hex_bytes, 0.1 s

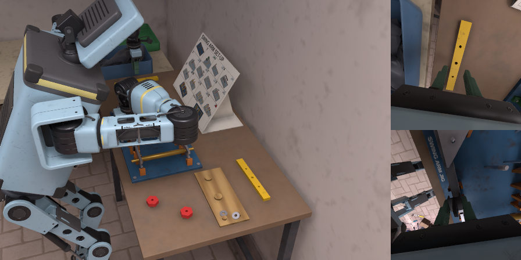R -226 950 1238, 0 100 0, 95 1 32, 27. L -277 963 1792, 0 100 0, 36 0 -93, 38. Base. Camera 1036, 1 60 80, 100 -2 0

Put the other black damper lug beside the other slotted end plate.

7FE7FD80B800800800FFF800800800800800800A69800800800
